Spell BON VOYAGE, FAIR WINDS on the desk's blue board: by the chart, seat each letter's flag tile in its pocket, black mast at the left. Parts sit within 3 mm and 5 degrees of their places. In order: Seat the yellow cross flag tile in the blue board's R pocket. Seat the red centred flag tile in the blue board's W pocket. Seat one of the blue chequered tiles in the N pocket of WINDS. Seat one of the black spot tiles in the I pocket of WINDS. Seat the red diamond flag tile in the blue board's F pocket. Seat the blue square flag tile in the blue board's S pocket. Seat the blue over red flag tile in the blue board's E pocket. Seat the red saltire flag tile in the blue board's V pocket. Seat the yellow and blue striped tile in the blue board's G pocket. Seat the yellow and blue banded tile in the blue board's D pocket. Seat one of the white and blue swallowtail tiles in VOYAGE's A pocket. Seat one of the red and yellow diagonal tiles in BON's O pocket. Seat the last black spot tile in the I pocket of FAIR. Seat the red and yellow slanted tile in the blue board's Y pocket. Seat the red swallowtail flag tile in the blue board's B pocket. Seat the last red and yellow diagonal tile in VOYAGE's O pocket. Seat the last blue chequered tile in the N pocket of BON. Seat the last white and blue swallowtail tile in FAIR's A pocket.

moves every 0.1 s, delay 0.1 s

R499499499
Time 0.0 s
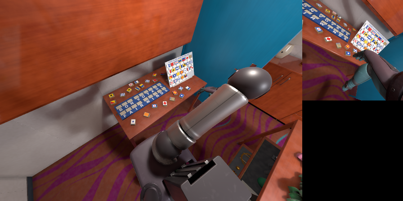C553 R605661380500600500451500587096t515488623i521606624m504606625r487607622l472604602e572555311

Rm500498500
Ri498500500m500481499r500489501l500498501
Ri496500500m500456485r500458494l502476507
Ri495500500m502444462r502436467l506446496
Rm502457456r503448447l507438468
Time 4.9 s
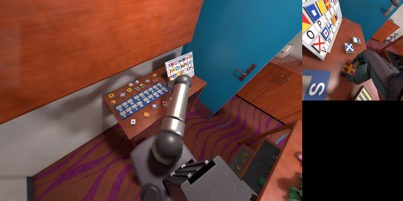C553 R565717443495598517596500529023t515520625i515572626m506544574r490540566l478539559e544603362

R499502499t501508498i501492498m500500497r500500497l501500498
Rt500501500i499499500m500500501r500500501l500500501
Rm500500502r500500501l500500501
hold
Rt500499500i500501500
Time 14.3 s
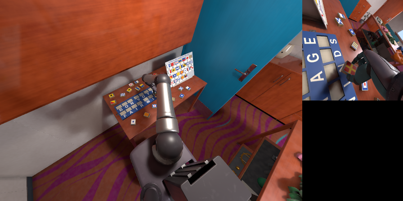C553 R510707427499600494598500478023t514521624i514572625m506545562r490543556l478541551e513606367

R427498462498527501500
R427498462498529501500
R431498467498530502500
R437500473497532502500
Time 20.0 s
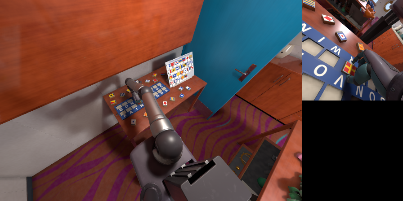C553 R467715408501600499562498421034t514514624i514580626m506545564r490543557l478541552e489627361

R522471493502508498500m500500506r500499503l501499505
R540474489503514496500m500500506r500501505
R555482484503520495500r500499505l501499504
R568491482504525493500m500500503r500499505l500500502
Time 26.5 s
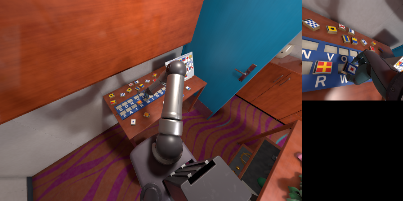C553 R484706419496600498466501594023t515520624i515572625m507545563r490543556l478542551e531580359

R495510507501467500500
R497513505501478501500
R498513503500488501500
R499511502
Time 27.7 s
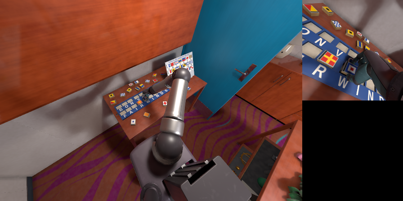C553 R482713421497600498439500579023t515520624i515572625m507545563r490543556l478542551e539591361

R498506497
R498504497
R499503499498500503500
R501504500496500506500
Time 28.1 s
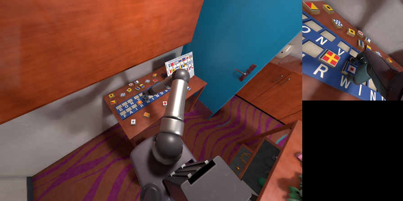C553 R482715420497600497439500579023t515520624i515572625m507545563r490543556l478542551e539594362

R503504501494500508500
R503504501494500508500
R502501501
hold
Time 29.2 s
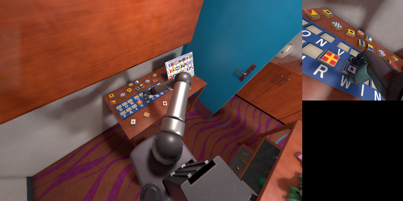C553 R482717421488599490439500579025t515519624i515573626m507545563r490543556l478542551e543598362

R499483500t500485500i500515500m500499505r500498504l501498502
R494475501500502500500t500488500i500513500m500498507r500499503l501497503
R486471502501503500500t500492500m500499508r500498507l500498505
R472474505501506499500i500502500m500500506r500500504l500499504
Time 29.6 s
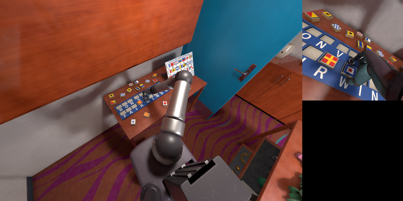C553 R482712421488599491439500579042t515507625i515586626m507544567r490542558l479540553e542594361

R461480508502508498500m500500505r500499503
R450487510502510497500r500500502l501500502
R446492511502511497500t500501500r500500502
R444494511502512497500r500500502l500500502
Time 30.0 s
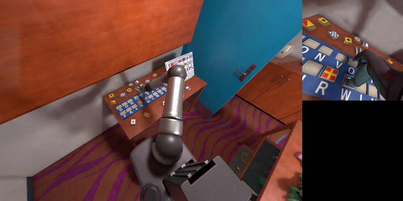C553 R469705424489599493447500585045t515505625i515588626m507543574r490541563l479539557e523585362

R444496511502512496500r500500502
R444497511502512496500
R444498511502512496500r500499501
R444499512502512496500l501500501
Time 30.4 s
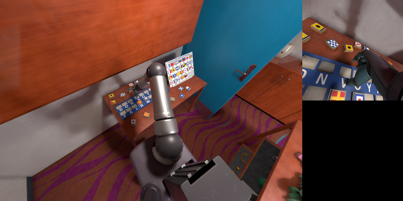C553 R451704428493600496459501591044t515506624i515588626m507543574r490541565l478539559e492584357

R443500512502512496500
R442500513503512497500
R442501513503511497500
R446505511502510497500
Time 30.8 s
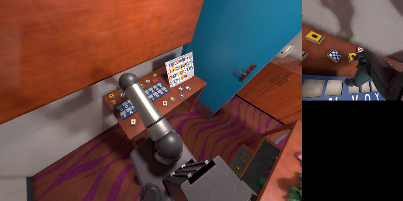C553 R433705433496600498473501596044t515506624i515588626m507543574r490540566l479539560e459597342

R454510508501509497500
R467515504501506497500
R481516502501504498500
R492514500
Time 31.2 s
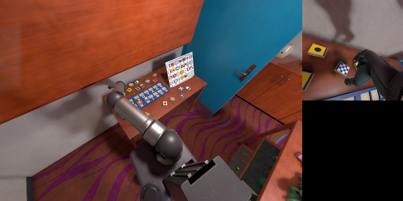C553 R419708436499600499481500598044t515506624i515588626m507543574r490540566l479539560e450612335

R498511500
hold
hold
hold
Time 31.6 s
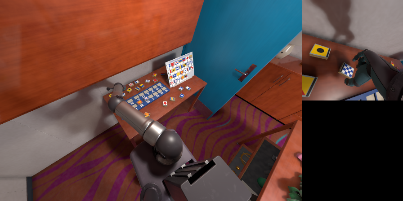C553 R417712436500600500483500599044t515506624i515588626m507543574r490540566l479539560e450619334

hold
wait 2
R503499500
hold
hold
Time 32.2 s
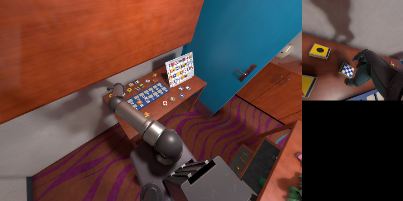C553 R417712436500600500483500598044t515506624i515588626m507543574r490540566l479539560e450619335

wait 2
R502503499t500511500i500489500
R502507499500501500500
R502513499t500510500i500490500
R502515500t500509500i500495500
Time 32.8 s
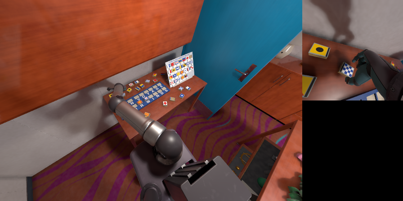C553 R417714436500600500483500599031t515515625i515578626m507543574r490540566l479539560e450621335

R502513500t500502500i500494500
R502510500t500502500
R501505499i500497500
Rt501506499i501494499m500500499r500500499l500500499
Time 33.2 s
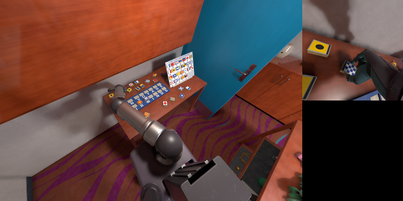C553 R417718436500600500484500599025t515519625i515574626m507543574r490540566l479539560e451624335

Rt501511498i501490498m500500497r500500497l500500497
Rt501511498i501489498
Rt501513497i501487497m500500497r500500497l501500497
Rt501514497i502486497m500500497r500500497l501501497
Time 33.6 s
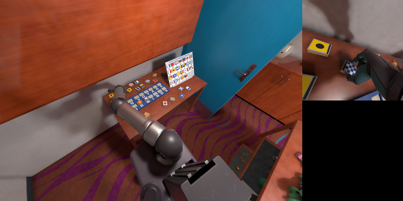C553 R417719436500600500484500599022t515520624i515572626m507543571r490540563l479539557e451624335

Rm500500497
Rm500500497r500500497l500500498
R501495500i501486497m500500497r500500497l500500498
R501489500
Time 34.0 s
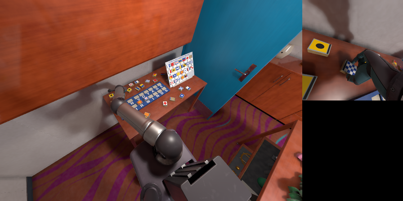C553 R417719436500600500484500599022t515520624i516572625m507543568r491540560l479539554e451624335

R505479500m500500497r500501498l500501498e496484497
R511469500500499500500e495472496
R524464501500496499500
R542466502500494499500m500501498r499501499l500501499
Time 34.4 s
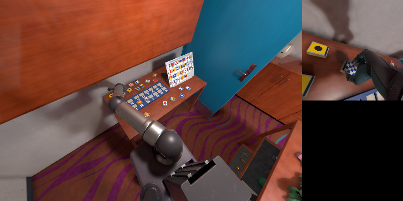C553 R420710436500600500482500598022t515520624i515572625m507543564r491541558l479540552e450616334

R560473503500491498500
R572482503501489498500
R578489503501488497500r500501499l500501499
R580493503501487497500
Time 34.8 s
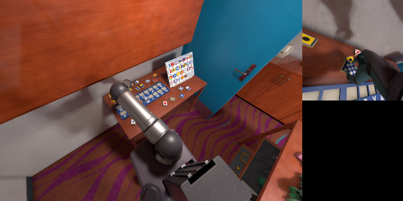C553 R442703438502600501472500596023t515520624i515572625m507544563r490542557l478541551e463594345

R580495503501487497500
R580496503501487497500
R580497503501487497500
R580499503501487498500
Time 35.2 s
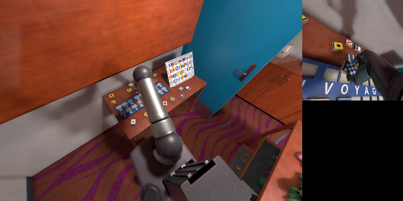C553 R465703439506600503460500592023t515520624i515572625m507544563r490542556l478542551e487585356

R580502503501487498500
R581504504502488498500
R577508503502488498500
R570512503502490498500
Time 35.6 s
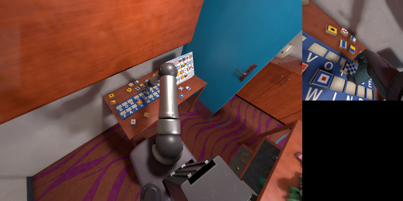C553 R494704441508599506446500584023t515520624i515572625m507544563r490542556l478542551e526585362

R555515502501492499500
R537517500501494499500t500513498m500501500r500501500
R520515500
R509512499
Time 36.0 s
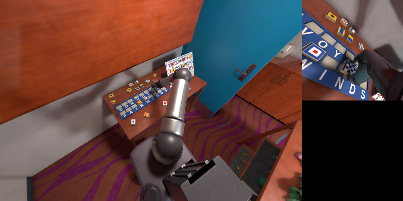C553 R508709441509599507439500579023t515520624i515572625m507545563r490542556l478542551e539591361

R503508499
hold
Rt500512498i502488498
hold
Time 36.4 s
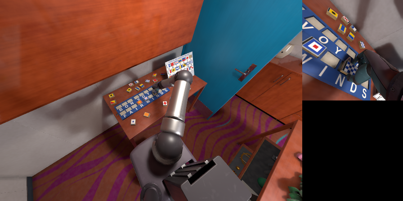C553 R509712442509599508439499579023t514520624i515572625m507545563r490543556l478542551e542595361

hold
Rt501511498
Ri501489498
R498499498t501510498
hold
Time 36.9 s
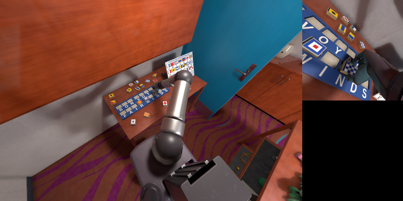C553 R509712441509599508439499579024t514520624i515572626m507545563r490543556l478542551e542595361

hold
R499499499t502512498i501488498
Rt502513498i501487497
hold
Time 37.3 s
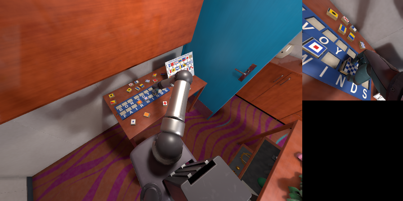C553 R509712441509599508439499579024t514520624i515572626m507545563r490543556l478542551e542595361

Rt501512498i501488497
R500500499500501501500
R499502499500502502500
R499505499500503502500t501514498i502488498
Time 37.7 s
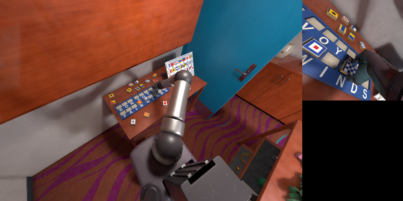C553 R509712441508599508439499580024t515520624i514572625m507545563r490543556l478542551e542595361

R499506499t501515497i502487497
R499506498
R498505498t501513497
R498504497499500501500t501513498
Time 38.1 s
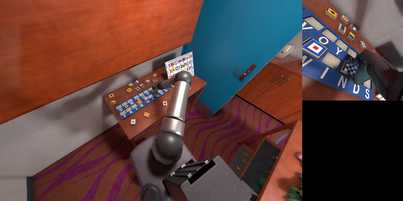C553 R508714441507599507441498581023t515520624i515572625m507545563r490543556l478542551e543597361

R499504499497500504500
R501504500495500507500
R503504501494500508500t502515497e500511502
R503503501495500507500
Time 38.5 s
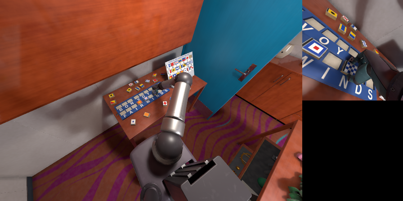C553 R508716441502600503441499581024t513520624i515572625m507545563r490543556l478542551e544600362

hold
hold
hold
hold
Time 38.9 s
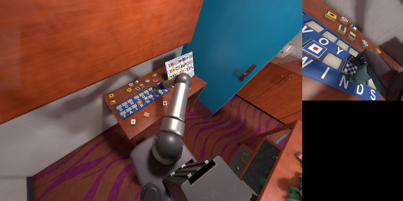C553 R509716441498600500441499581023t514520624i515572625m507545563r490543556l478542551e543601362

R500498499500500500500t501508499i501492499
Rt500501500i500499500
R500497499t500498500i500502500
R499495499t500496500i500504500
R499490499t500493500i500507500m500499502r500499501l500499501
R498484499t501487500i500514500m500499505r500498504
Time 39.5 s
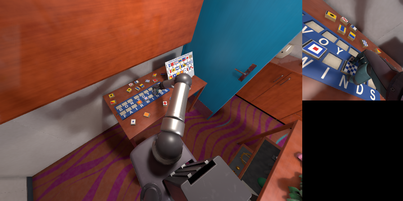C553 R509716441498600500441499581027t514518624i515575625m507545563r490543556l478542551e543601362

R492477500500499499500t501489500i500511500m500500506l500499504
R482472501501497498500t501493500m500500506r500499507l501497505
R464473505503494496500m500500506l501498506
R448478507504492495500m500499505r500500504l500500503
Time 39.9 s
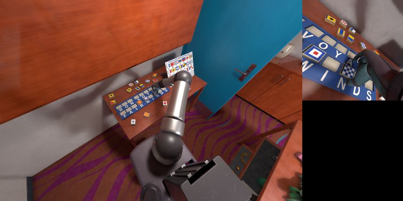C553 R506710442499600500440499580045t515506624i515587625m507545569r490541561l478540554e541595361

R433485508506489493500r500500502l500501503
R426490509507488492500t500501500r500500502l500500502
R422494510507487492500
R422496510508488492500
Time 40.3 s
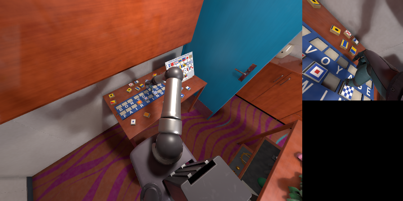C553 R484704445506600507430499572045t515506624i515587625m507544574r490541565l478539559e521591364

R421498510508488493500
R421500509508488493500
R422502510508487494500
R423506509509487494500
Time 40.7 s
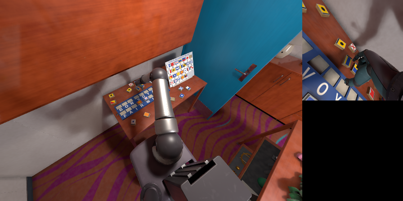C553 R459703449513598517421500561044t515506624i515587625m507544574r490541566l478539559e500596364

R431510509509489495500
R441514507507491495500
R459515504505493497500
R475515502
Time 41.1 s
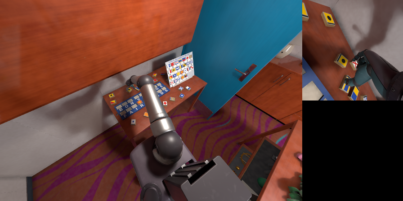C553 R439706452516595526415500552044t515506624i515587625m507544574r490541566l478539559e488606361

R489513500502498500500
R496510500
hold
R501502499501500500500
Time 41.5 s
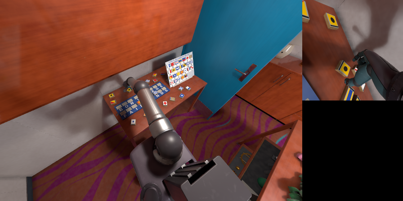C553 R432711453516594529413500549044t515506624i515587625m507544574r490541566l478539559e483614360

hold
hold
hold
hold
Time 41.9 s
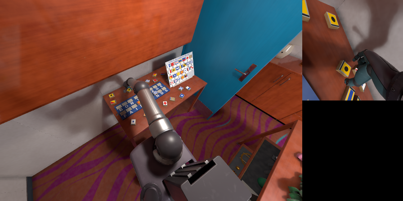C553 R432712453516594530413500549044t515506624i515587625m507544574r490541566l478539559e483615360

hold
hold
R502499500
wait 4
R501503498t500511500i500488500
R501507498
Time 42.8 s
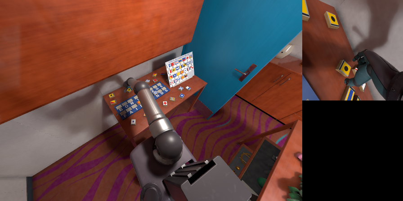C553 R433712453516594530413500549044t515506624i515587625m507544574r490541566l478539559e483615360

R501513498t500510500i500489500
R501516499t500509500i500494500
R501515499t500498500i500498500
R501511499t501502499i501493499m500500499r500500499
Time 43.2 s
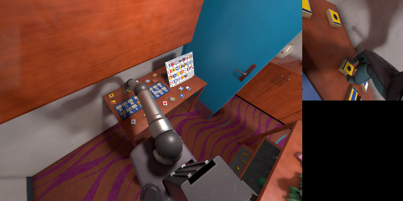C553 R433716453516594530413500549025t515519625i515574626m507544574r490541566l478539559e483618360

Rt501505499i501490499m500500497r500500497l501501498
Rt500508499i501490499
Rt500509499i501491498m500500497r500500497l501500497
Rt500512499i501489498m500500497r500500497l500500498
Rt501513498i501487497m500500497l500500498
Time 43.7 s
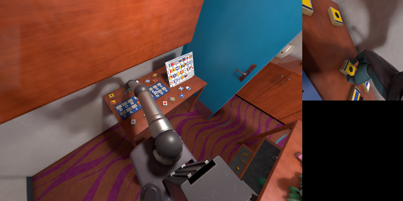C553 R433718453516594530413500549024t515518624i515571625m507544571r490541563l479540557e483621360

Rt501514498m500500497r500500497l500500498
Ri502486497m500500497r500500497l501501498
hold
R501496499t501512498i502487497m500500497r500501497l500501498
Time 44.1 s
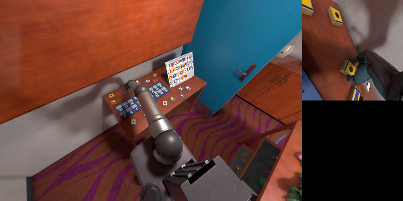C553 R433718453516594530413500549023t515519624i515571625m507544566r491541559l479540554e483621360

R501490499
R504480498500501500500
R510468497500502500500m500501498r499501499l500501498
R523464492499504501500
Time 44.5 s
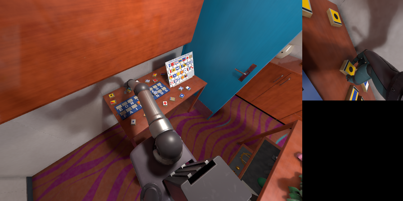C553 R433715453517594530413500549023t515519624i515570625m507544564r491541557l479541552e484618360

R541466486498507501500
R557474480497510502500
R568482477497512502500
R574490474497513502500
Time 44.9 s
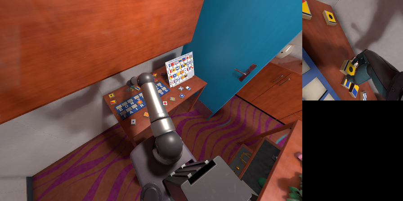C553 R449704448518595526418499558024t515519624i515570625m507545562r490542557l478542551e495595362

R577495473496513503500t502513498r500501499
R578499473496514503500
R578502473496514503500
R573506474497513503500
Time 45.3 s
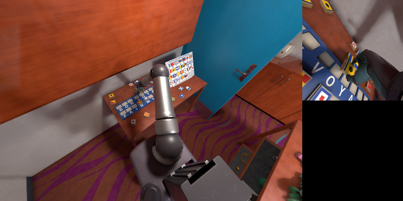C553 R471703440518596520427499568024t516518624i515570625m507545562r490543556l478542551e509587362

R567510476497512502500
R553514481498509502500
R536516487498506501500
R520516492499503501500t500513498
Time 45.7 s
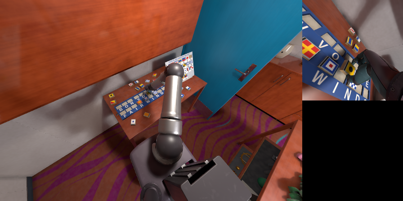C553 R493708432517597515437499578024t516518624i515570625m507545562r490543556l478542551e530585361

R509513496
R503508498
R500504499
hold
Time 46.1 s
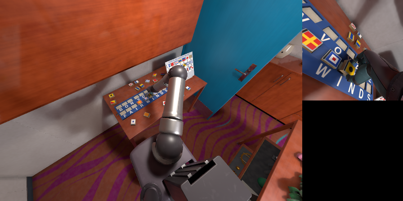C553 R496711432517597514438500578024t515518624i515570625m507545562r490543556l478542551e533588361

hold
hold
Rt500512498i502488498
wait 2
Rt500511498i501489497
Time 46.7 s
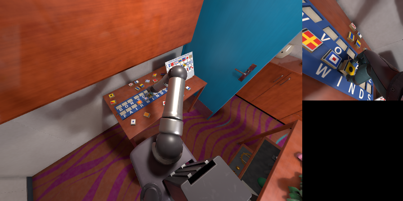C553 R496711432517597514438500578024t515518624i515570626m507545562r490543556l478542551e533588362

R499499499t500510499i501490498
Rt501508499i501491498
Rt501510498
hold
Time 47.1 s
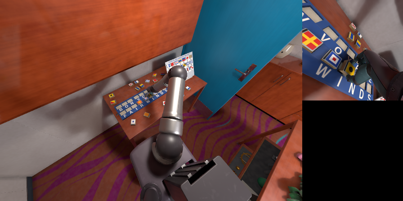C553 R495711432517597514438500578024t515518625i515570625m507545562r490543556l478542551e533588362

hold
R500501499500501501500t501512498i501488497e504504501
R500504499t501514498i502487497e505506501
R501506499500502501500e505509502
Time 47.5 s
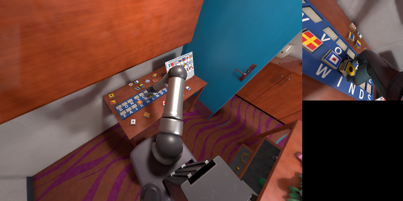C553 R495712432517597514438500578024t515518624i515570625m507545562r490543556l478542551e533588362

R501508500500501501500e503509502
R502506501i501487497e502508502
R502504501500500500500e501507502
R501503500502500497500e495503502
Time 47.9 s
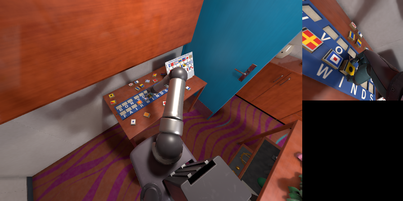C553 R495714432516598514439499579024t515518624i516570625m507545562r490543556l478542551e534591362

R499504498504500494500e487501503
R497504497506500492500e482499503
R497504496506500492500e482500503
Rt501513498i501488497e487500502
